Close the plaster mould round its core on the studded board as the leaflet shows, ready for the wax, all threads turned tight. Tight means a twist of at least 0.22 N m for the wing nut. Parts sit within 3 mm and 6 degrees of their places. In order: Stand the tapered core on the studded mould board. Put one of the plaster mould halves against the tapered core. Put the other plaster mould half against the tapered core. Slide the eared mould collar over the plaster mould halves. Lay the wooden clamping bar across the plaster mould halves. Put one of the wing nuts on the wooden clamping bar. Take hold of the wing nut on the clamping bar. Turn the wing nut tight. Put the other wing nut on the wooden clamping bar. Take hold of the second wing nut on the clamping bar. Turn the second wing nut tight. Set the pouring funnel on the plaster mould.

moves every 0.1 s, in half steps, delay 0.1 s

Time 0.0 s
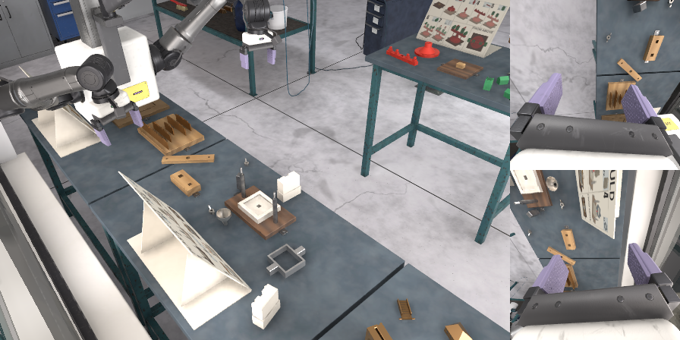C537 R401653505513599500430509429094e318630518 L493657614496599487413490452094e468609697

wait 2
R500498500
R500494500
R500490500e500490500 Le502494502
R500488500e500486498 Le504490501
R500488500e500484498 L500502500e504488501
R500486500e500484500 Le504488501
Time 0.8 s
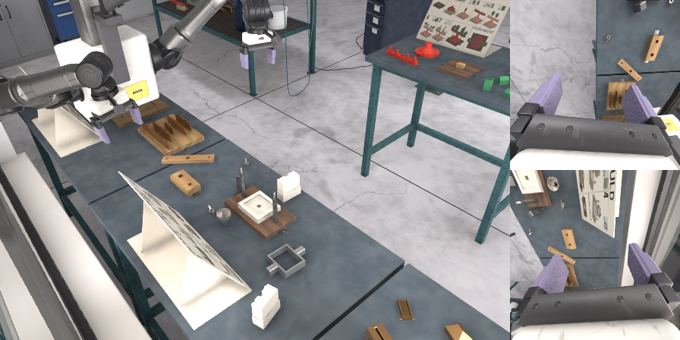C537 R401651505513599500430509429094e318628518 L493657614496599487413490452094e469608697

R500482500e500482500 Le504486499
R500478500e500480500 Le504486499
R500476500e500476500 Le506484501
R500474500e500474500 Le506482501
R500474500e500472500 Le506480501
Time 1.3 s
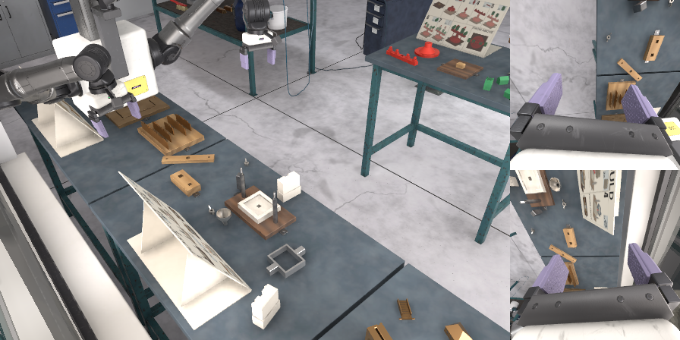C537 R401646505513599500430509429094e318623518 L493657614496599488413490452094e470604697

R500472500e500470500 Le508480500
R500468500e500468500 Le508476498
R500466500e500466500 Le508476498
R500464500e500464500 L500502500e508474498
R500462500e500462500 Le509472496
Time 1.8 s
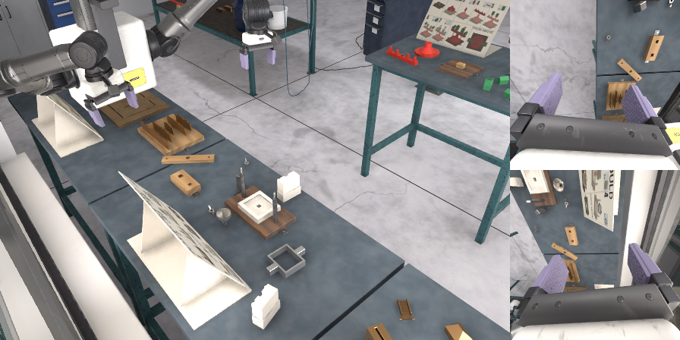C537 R401637505513599500430509429094e318614518 L493657614496599488413490452094e472598697

R500462500e500460500 Le509472496
R500460500e500460500 Le509472496
R500458500e500460500 Le509472496
R500456500e500458500 Le509472494
R500456500e500458500 Le509472494
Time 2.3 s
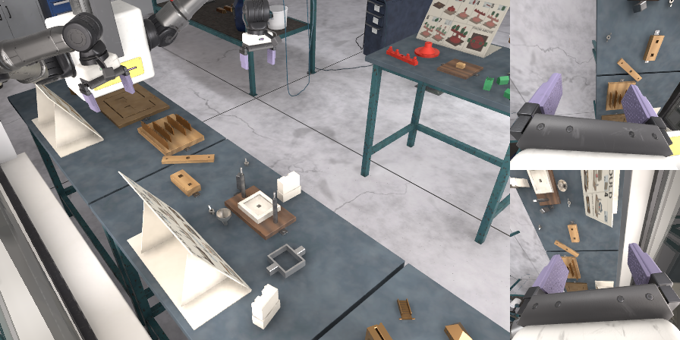C537 R401626505513599500430509429094e318603518 L493658614496599488413490452094e474591696

R500456500e500458500 L500500500e509472494
R500454500e500458502 Le509472492
R500454500e502458502 Le509472492
R500458500e500458500 Le509472492
R500458500e500458500 Le510472490
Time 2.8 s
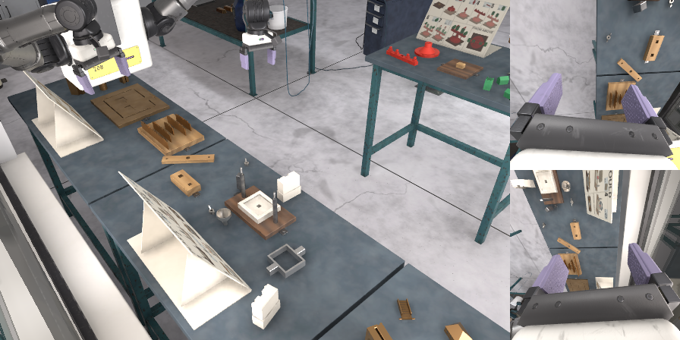C537 R401614505513599500430509429094e318592518 L493658614496599488413490452094e477583694

R500458500e500458500 Le508472490
R500460498e500460500 Le508472490
R500460500e500460500 Le508472488
R500462500e500462500 Le508472488
R500462500e500462500 Le508474488
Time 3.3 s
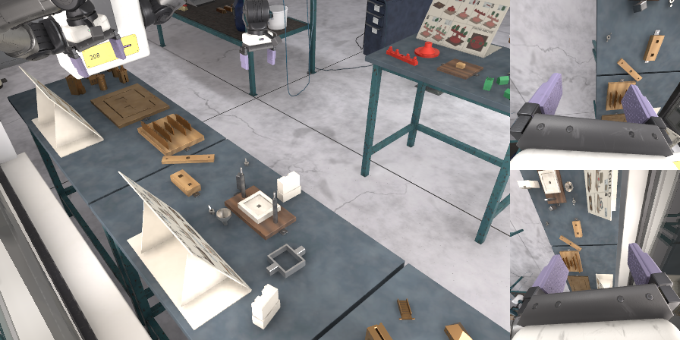C537 R401603505513599500430509429094e318581518 L493658614496599488413490452094e479575691

R500462500e500462500 Le510476488
R500460500e500460500 Le510474488
R500458500e500458500 Le509474486
R500458500e500458500 Le509474486
R500458500e500458500 Le509474484
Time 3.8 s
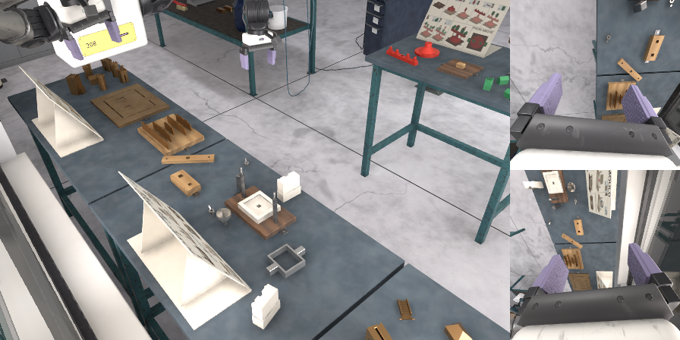C537 R401592505513599500430509429094e318570518 L493658614496599488413490452094e482568687

R500460500e500460500 Le509474484
R500462500e500460500 L500498500e507474484
R500464500e500462500 Le507476484
R500464500e500464498 Le507478484
R500466500e498464498 Le509478484
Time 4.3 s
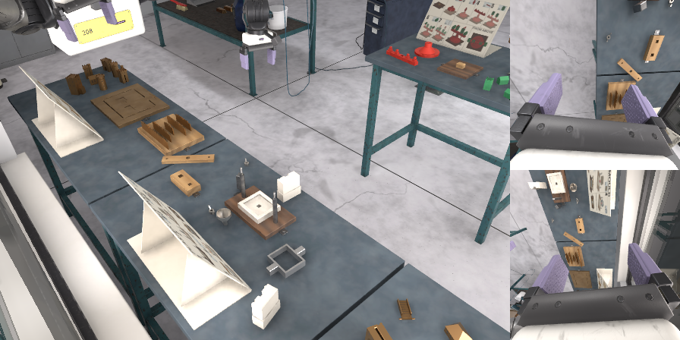C537 R401581505513599500430509429094e318559518 L493658614496599488413491452094e484561683

R500468500e498462498 Le507478482
R500472500e498466498 Le507480484
R500472500e500472500 Le505484487
R500476500e500476500 Le504486489
R500478500e500478500 Le502488491
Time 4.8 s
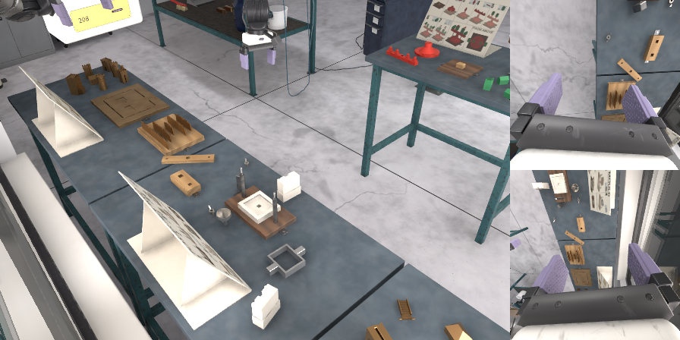C537 R401572505513599500430509429094e318549518 L493658614496599488413491452094e486556679

R500478500e500480500 Le502488491
R500480500e500482500 Le502490491
R500484500e500484500
R500488500e500488500 L500498500
R500490500e500490500
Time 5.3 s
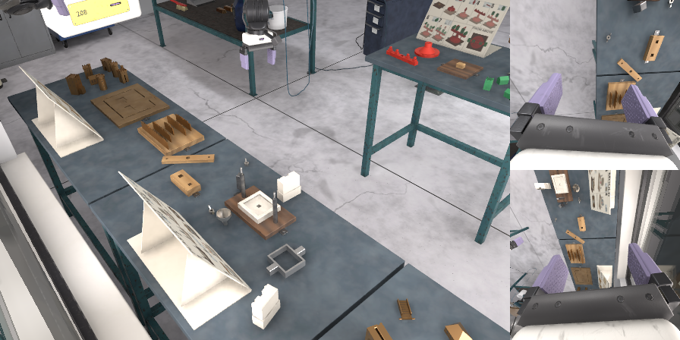C537 R401567505513599500430509429094e318544518 L494657614496599488413491452094e487553676

R500492500
hold
hold
hold
hold
B505500500
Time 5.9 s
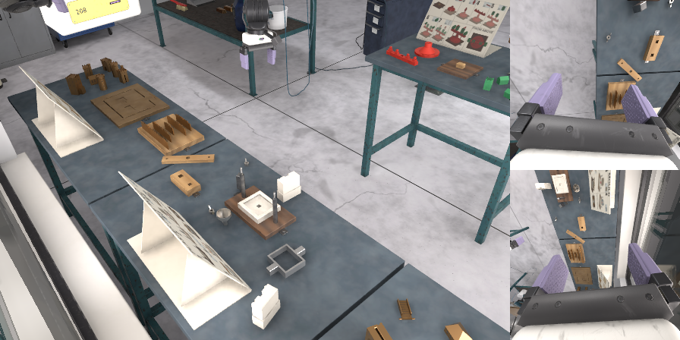C537 R401566505513599500430509429094e318543518 L494657614496599488413491452094e487552676

B514500500
B524500500
B532499500
B540499499
B547500499
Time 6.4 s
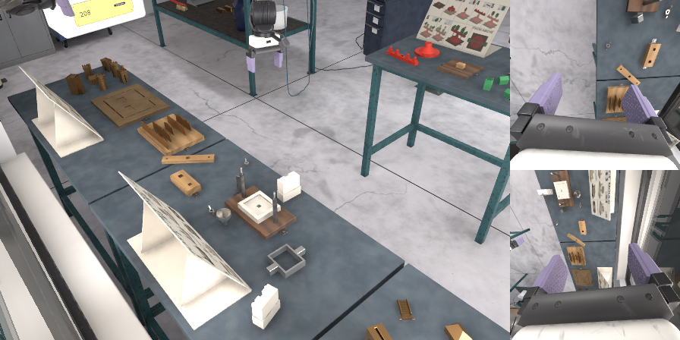C537 R408566496513599500430509429094e323543511 L500657605496599488413491452094e493552668

L502498498500502500500 B554500499
R500498500 B559499500
B563499500
L502498500 B566499499
B568499499
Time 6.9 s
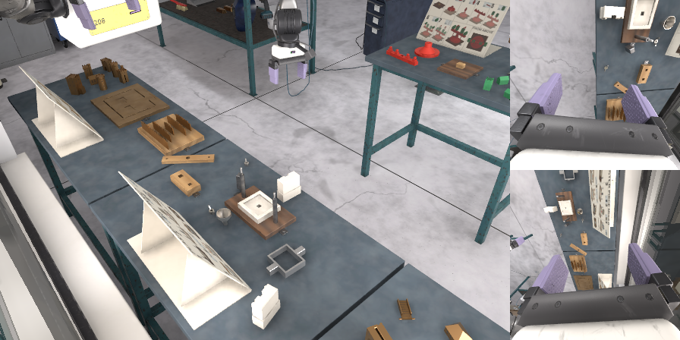C537 R428565472513599500430509430094e342543488 L520657581496599488412491453094e512552645

B569500499
B568500500
B566499500
B563499499
B559499499
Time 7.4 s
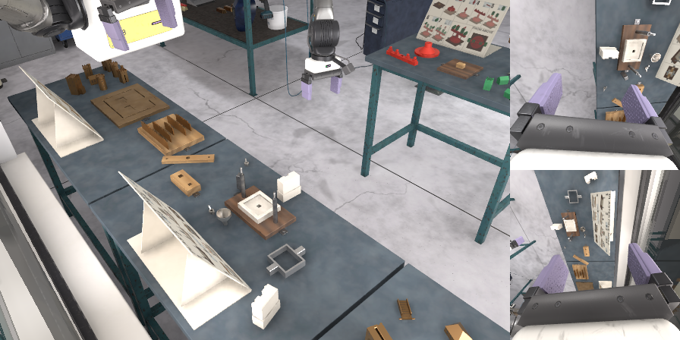C537 R451565443513599500429509430094e366543459 L544657551496599488412491453094e536552616

B554500499
B547500500
B539499500
B532500500
B524500499
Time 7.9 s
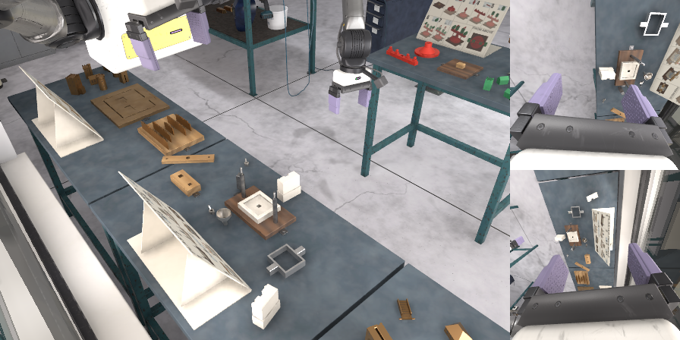C537 R468565422513599500429509430094e383543437 L561657530496599488412490453094e554552594

B515500500
hold
hold
hold
hold
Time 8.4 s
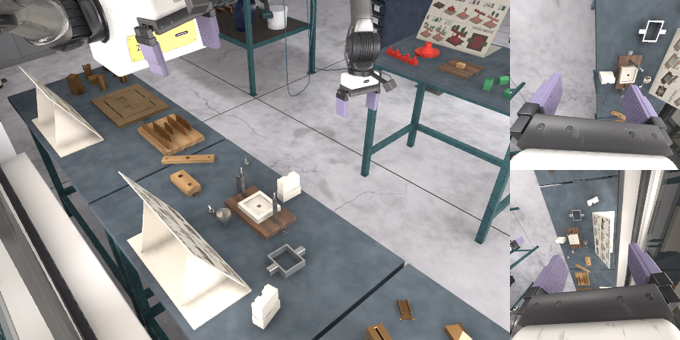C537 R471565418513599500429509430094e388543432 L564657527496599488412490453094e558552588

hold
hold
hold
L498500502500498502500
L497504507499490504500
L495506513496482509500
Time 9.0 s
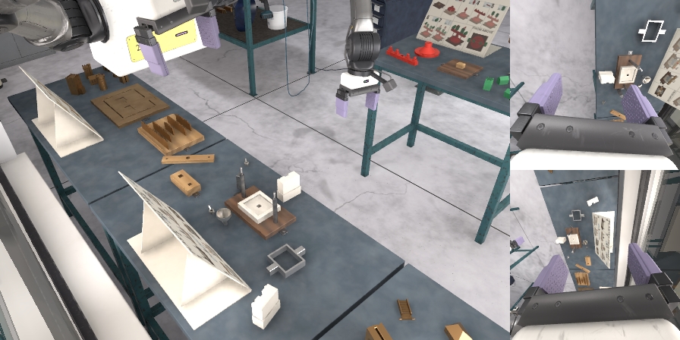C537 R471565418513599500429509430094e388543432 L564657527495599488413490452094e558553588

L491508518493472514500
L489512525492462520500e504512538
L486514529491452524500
L484516532489442529500
L480518535491432535500
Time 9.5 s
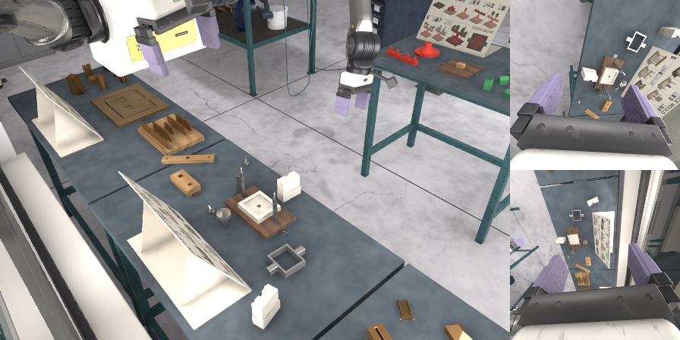C537 R471565418513599500429509430094e388543432 L561660533485596476439472426094e559556597

L478518535490426541500e498530570
L479518537489418545500
L479520537491410549500
L477522539492404553500
L479524539493400558500
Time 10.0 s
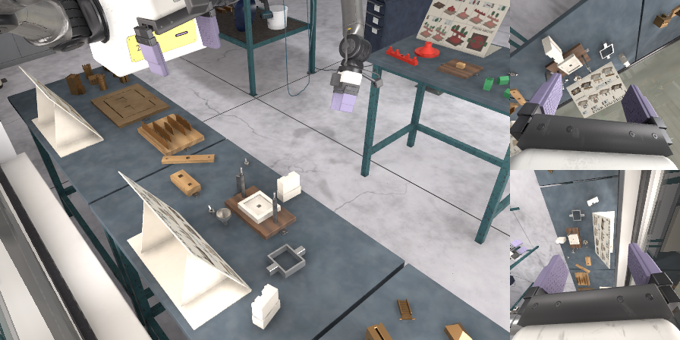C537 R471565418513599500429509430094e388543432 L555666543475583451522455413094e558565618

L478528541495396564500
L478532541495394568500
L474538544496394572500
L469544547499394576500
L460548547502394579500
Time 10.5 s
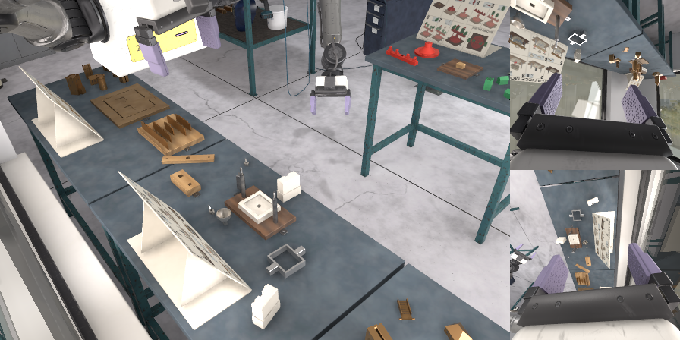C537 R471565418513599500429509430094e388543432 L548675555490568427599498484094e548582642

L452552544502396583500
L440556545503400585500
L428556539505406587500
L415556533505412587500
L405550523507416584500
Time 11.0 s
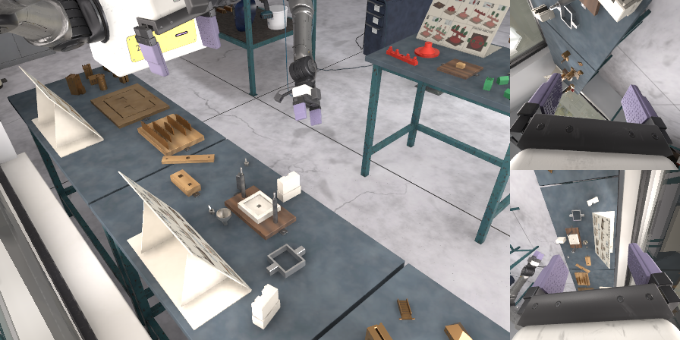C537 R471565418513599500429509430094e388543432 L532690566506570429543563565094e530602660

L397544515509424584500
L393534505508432582500
L394524499508440578500e435552513
L393516493509448574500
L402508487510456567500
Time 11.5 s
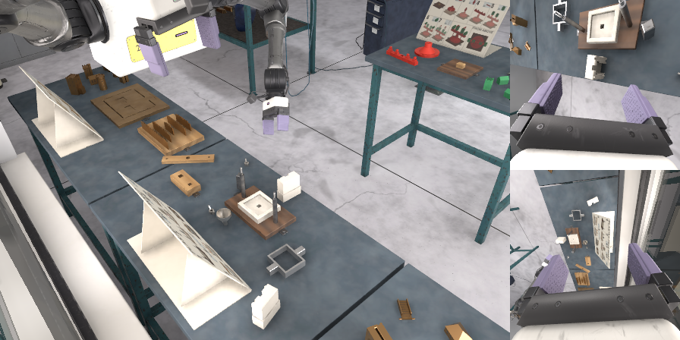C537 R471565418513599500429509430094e388543432 L503699568494576435446552566094e508620668

L409500484508462562500
L419496484507470554500
L432492485505476544500
L448490486503482534500
L461492489503488526500
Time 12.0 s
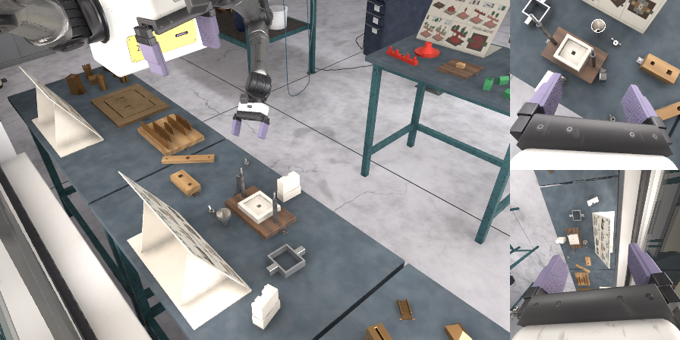C537 R471565418513599500429509430094e388543432 L481698563476572435411511545094e493631668

L476494493502492518500
L487496496
L498498498500500502500
hold
hold
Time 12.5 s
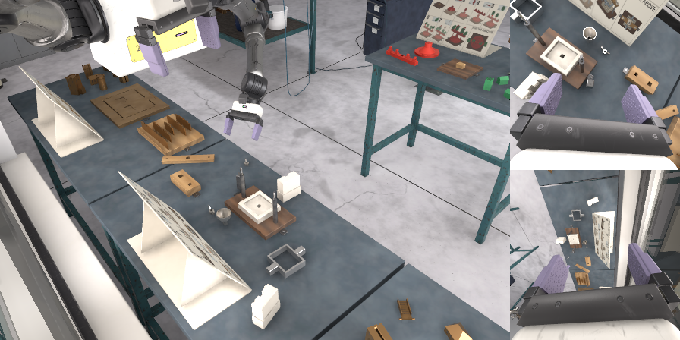C537 R471565418513599500429509430094e388543432 L476697562471570434408500540094e490633668

hold
L500514502500500500460
L501532504500500500460
L504560507500500500460
L504582507500500500460
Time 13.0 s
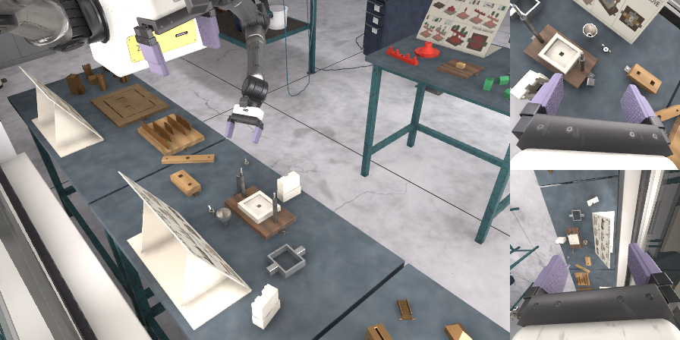C537 R471565418513599500429509430094e388543432 L476702562471569434408500540086e490634667

L501590504500500500462
L498586498
L497566495
L499540494
L499518496
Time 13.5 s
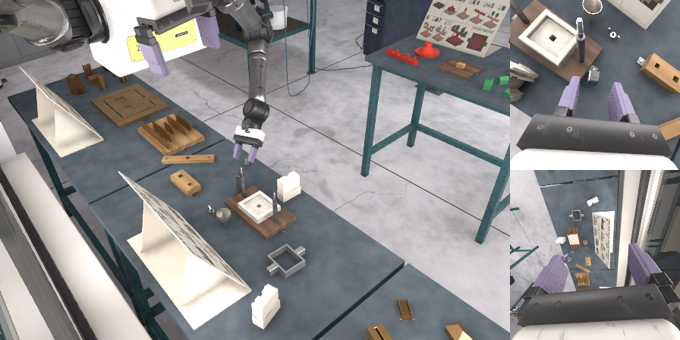C537 R471565418513599500429509430094e388543432 L476723562471569434409500540044e493642659

L500506500
L500500500
hold
L500502498
L496510493e504506491
L493520485e498516482
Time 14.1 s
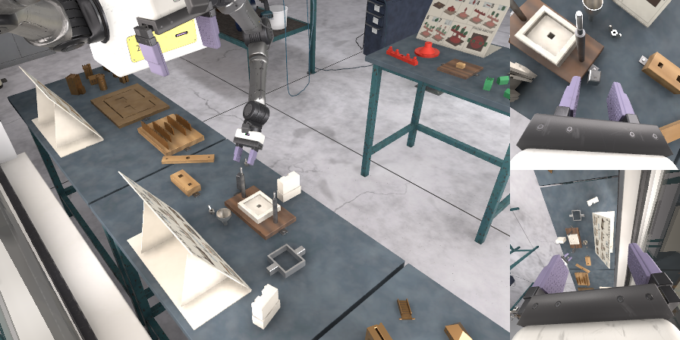C537 R471565418513599500429509430094e388543432 L476725562471570434409500540044e493644658

L487536476
L484548471
L483548469
L488542472
L492530481
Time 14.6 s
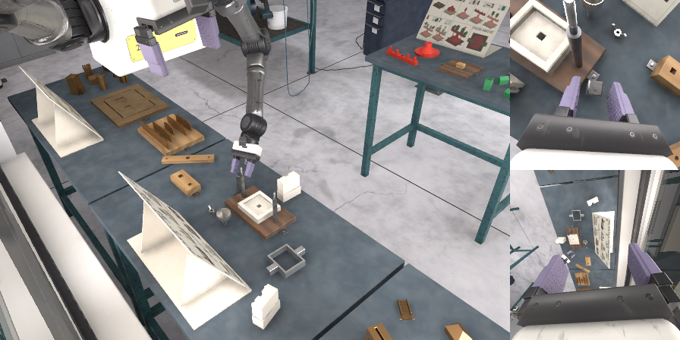C537 R471565418513599500429509430094e388543432 L473735555471569434409500540044e491652649

L496518489
hold
hold
L498500502500500500466
hold
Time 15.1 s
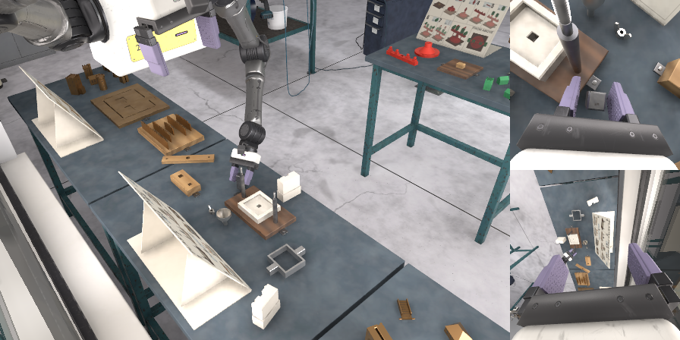C537 R471565418513599500429509430094e388542432 L472739552471569434409500540044e490655646

hold
hold
hold
hold
hold
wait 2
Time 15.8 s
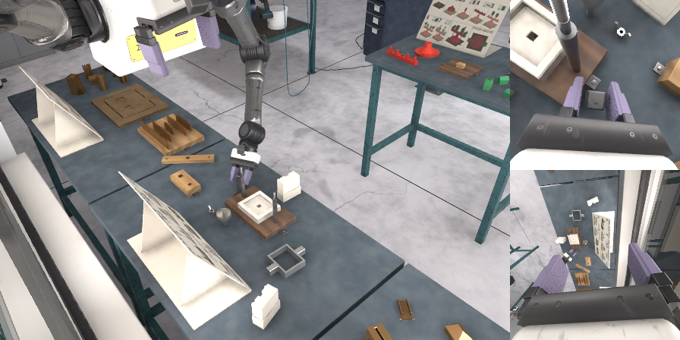C537 R471565418513599500429509430094e388543432 L471739552471569434409500540032e490655646

hold
hold
hold
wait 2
L500492500
L500480500
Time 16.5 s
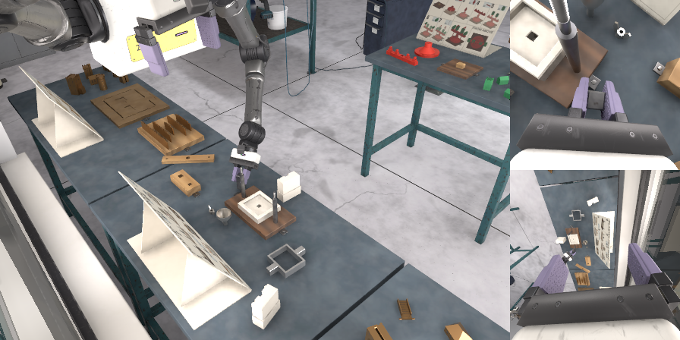C537 R471565418513599500429509430094e388543432 L471739552471569434409500540023e490655646

L500456500
L500432500
L500412498
L501400496500504500500
L505398487500510500500e517478521
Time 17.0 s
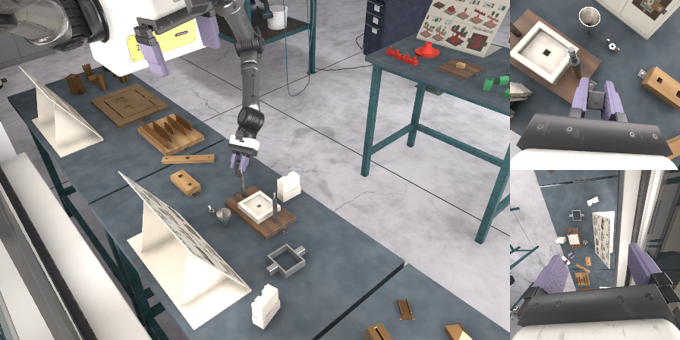C537 R471565418513599500429509430094e388543432 L471722552471570435409500541023e485651653

L513404473498514500500e539488502
L523424453498520500500e556508474
L532446434500522500500e567524446
L538476423500524500500
L539506419500524500500
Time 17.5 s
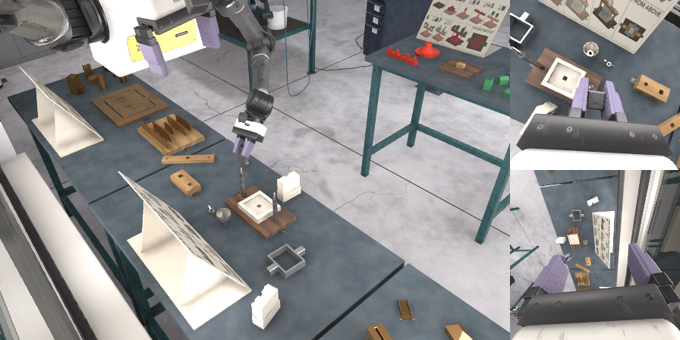C537 R471565418513599500429509430094e388543432 L477702541460570440417500555023e495650650

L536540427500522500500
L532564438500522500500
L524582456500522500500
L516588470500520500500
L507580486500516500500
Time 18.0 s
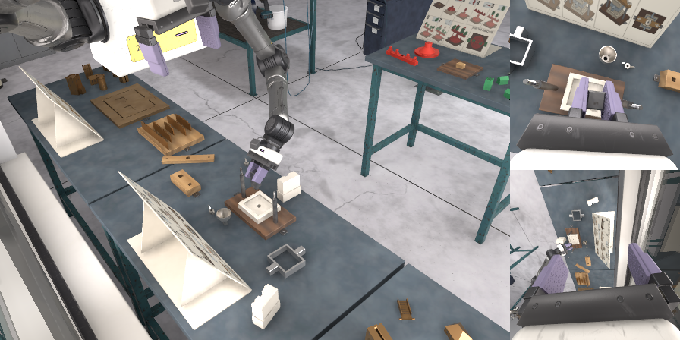C537 R471565418513599500429509430094e388543432 L486717524448569450431500572023e506660627

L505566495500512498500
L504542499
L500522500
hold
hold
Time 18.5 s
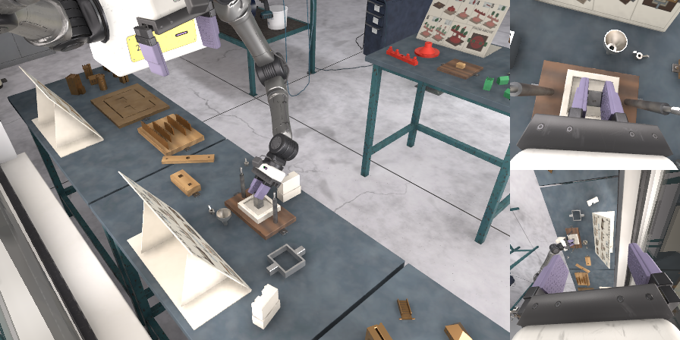C537 R471565418513599500429509430094e388543432 L486730522445569454436501577022e505664618

hold
L500502500500500500514
hold
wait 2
L500500500
hold
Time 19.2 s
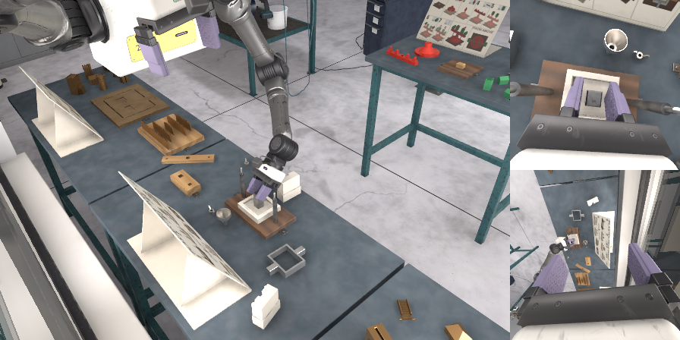C537 R471565418513599500429509430094e388543432 L486730522445569454436501577036e505664618

hold
hold
L505492503
L509484506
L517470513
L522460518500496500540
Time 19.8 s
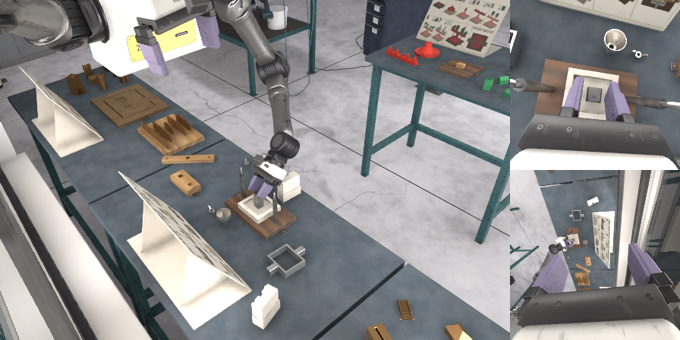C537 R471565418513599500429509430094e388543432 L488728524445570454436501577036e506663619

L524460520500488502540
L522468518500480502540
L520476516500472500540
L518484517498466500540
L518492519498464500540
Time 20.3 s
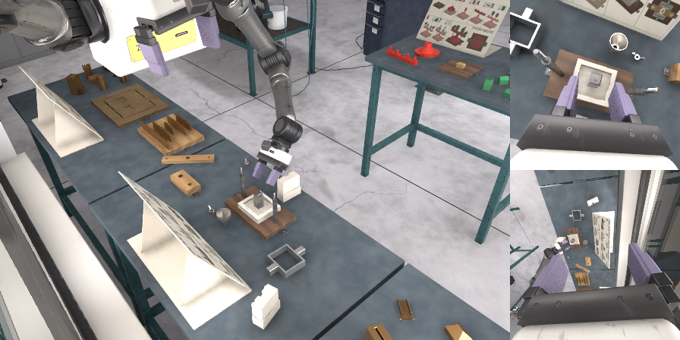C537 R471565418513599500429509430094e388543432 L494719529454570445424500564054e508658629

L518496519500464500534
L518496519498464500500
L517498521498462500500
L517500523500462500500
L519502523500464500500
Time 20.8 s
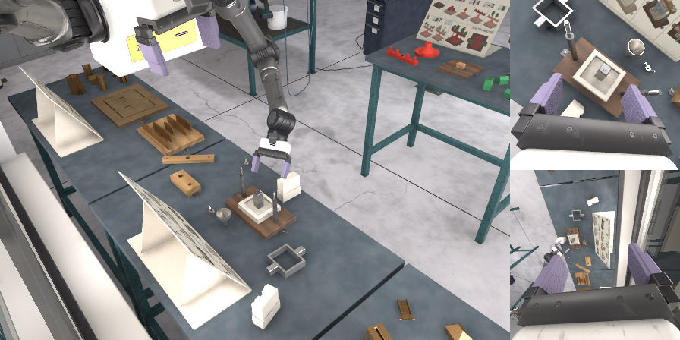C537 R471565418513599500429509430094e388543432 L499718534475569432406500534092e498656640

L518502521498464500500
L517504523498464500500
L517506523500462500500
L519506523500462498500
L518508521498464498500
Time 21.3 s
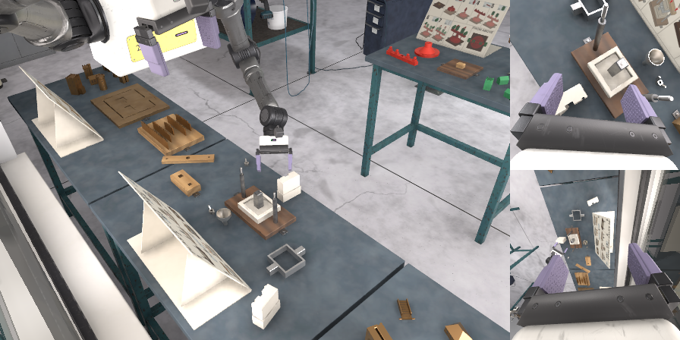C537 R471565418513599500429509430094e388543432 L504718541500568427400500500092e479657646

L519510523498464500500
L520510520500464500500
L518512521500462500500
L520514518500462498500e405512454
L519518514500464498500e407512441
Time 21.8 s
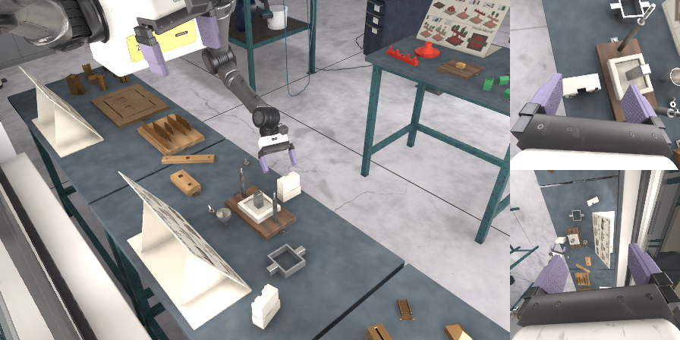C537 R471565418513599500429509430094e388543432 L509721547525568431406500466092e456660642

L516518509500466500500
L515516505500470500500
L511512502500478498500
L506508499500486500500e468504462
Le481502475
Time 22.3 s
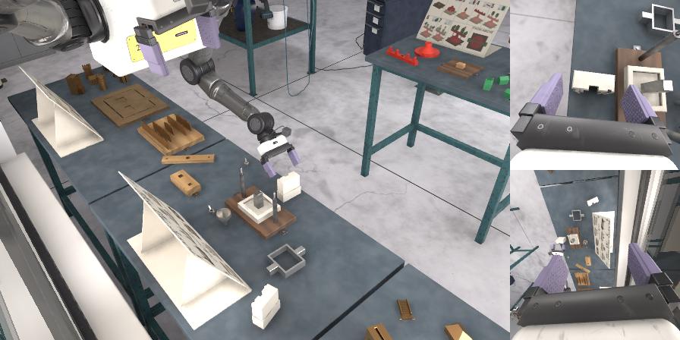C537 R471565418513599500429509430094e388543432 L513725549543567440418500442092e437662627

L502502500500498500500
hold
L500500500
L499500496
L504510491
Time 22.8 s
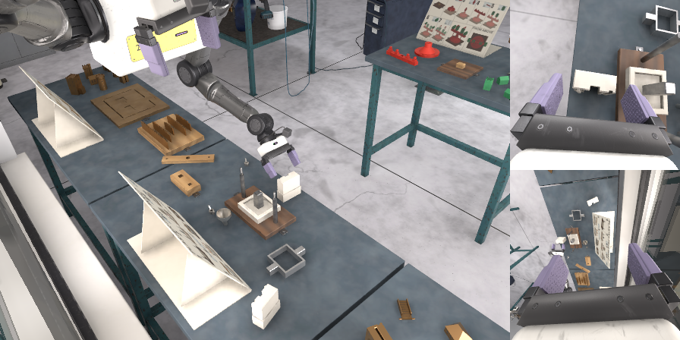C537 R471565418513599500429509430094e388543432 L513726549544567440420500441092e435663624

L511524484
L517538474
L521544471500500498500
L516536478
L508520488
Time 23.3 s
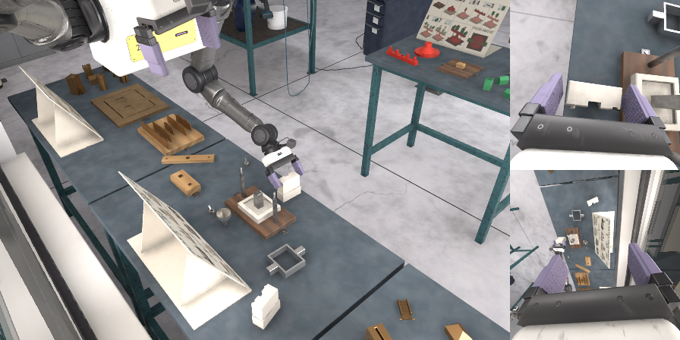C537 R471565418513599500429509430094e388543432 L517734543544567440420500441092e440666618

L501508496
L500502498
hold
L500500500500500500469
hold
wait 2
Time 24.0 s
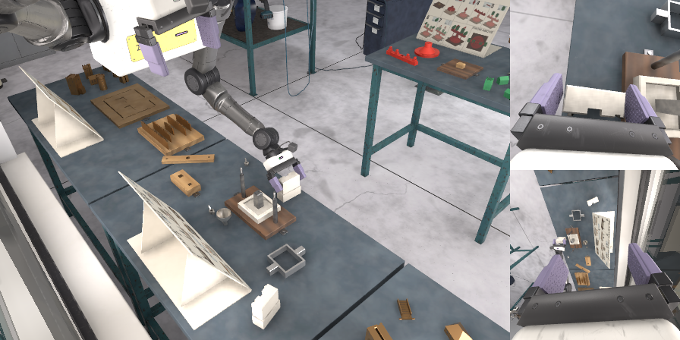C537 R471565418513599500429509430094e388543432 L518736542544567440420500441092e442668617

hold
hold
hold
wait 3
L500494500
L500484500500502500500
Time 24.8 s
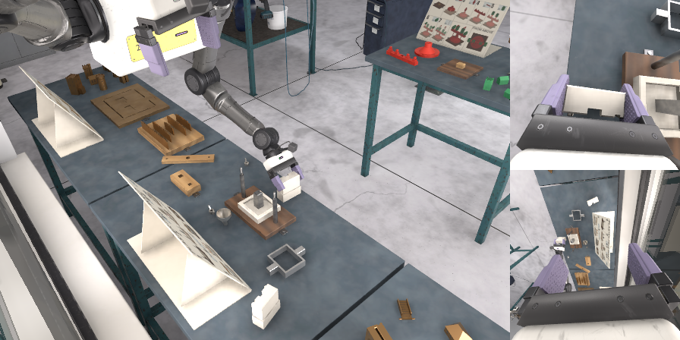C537 R471565418513599500429509430094e388543432 L518736542544567440420500441074e442668617

L500472498500510500500
L497462496500518500500
L493454495500526500500e540492557
L488452492500532500500
L484452489498536500500
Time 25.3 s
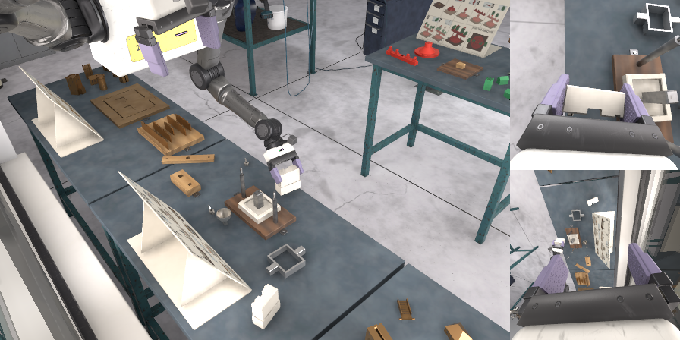C537 R471565418513599500429509430094e388543432 L516727541534567434411500454074e446666624

L479454486498536500500
L476456484500536500500
L474458481500538500500
L471460479500538502500
L469462480500538502500e574488522
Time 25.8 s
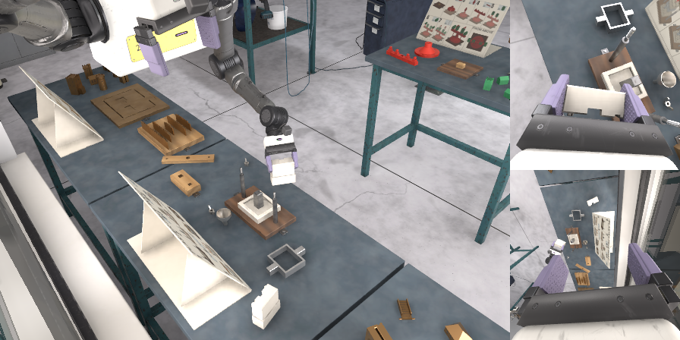C537 R471565418513599500429509430094e388543432 L510715537510567426401500487074e462663637

L467466478498538500500e572490514
L467468476498538500500e566492505
L462472475500536500500e560496496
L462474473500536500500
L462480473500536500500
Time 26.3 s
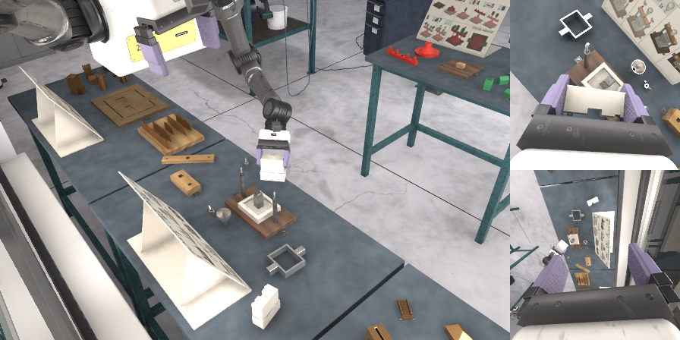C537 R471565418513599500429509430094e388543432 L500706530484567427402500522074e480661640

L460482473500538500500
L458488474500538500500
L458494474498536502500
L460506475500536502500
L465516478500536500500
